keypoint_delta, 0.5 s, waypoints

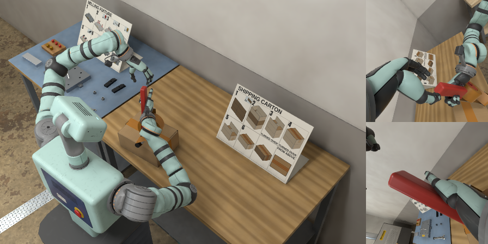R -261 1268 1350, -72 -25 65, 58 30 76, 0, tips 55 81 66, 18 31 65, 3 33 60. L -228 1156 1318, 0 100 -1, -96 0 26, 44, tips 13 -11 105, 18 -67 106, 4 -67 105. Base. Camera 1643, -4 73 68, 100 5 0

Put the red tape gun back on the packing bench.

R500498499500503501500503501t499499501i501501493m501503493 L500500499496500502505500499t500500500m500500500 B504344481
